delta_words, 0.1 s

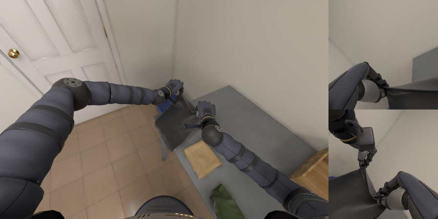R 174 508 413, 6 84 54, 9 -54 84, 0, tips 15 39 126, 24 53 126, 4 53 127, -13 47 122, -28 49 110. L 96 508 559, 34 83 45, -49 56 -66, 0, tips 14 -39 125, 20 -51 126, 4 -50 126, -12 -47 122, -28 -49 109. Base. Head 0 50. Camera 713, 0 77 64, 100 0 0

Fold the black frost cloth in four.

R right 20 down 13 away 9 tipaway 0t502527489i496485494m500490495r500500500l500500500 L right 19 down 12 away 10 tipaway 0t504475490i499513495m501506496r500499500l500500500 B500500500
